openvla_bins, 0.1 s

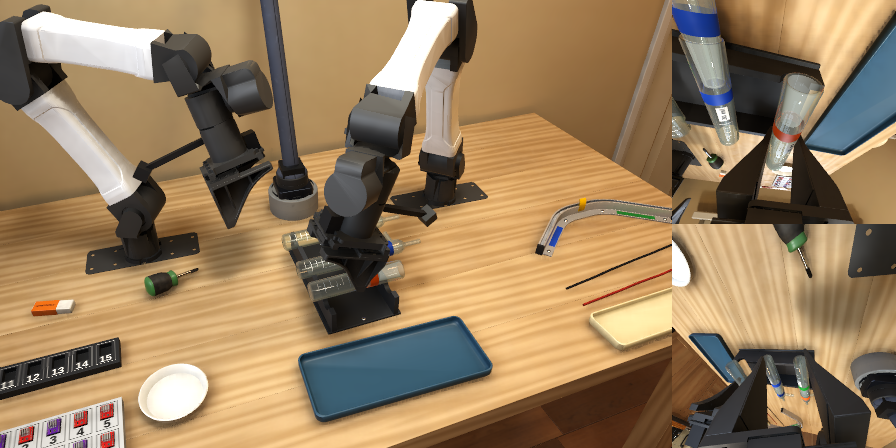R -177 -12 857, 31 85 42, -34 -31 89, 50. L 34 84 809, -33 83 45, 35 54 -76, 29. Camera 617, -1 -81 -59

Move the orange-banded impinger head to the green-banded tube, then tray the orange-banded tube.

128 128 128 128 128 128 170 132 128 117 128 129 129 66
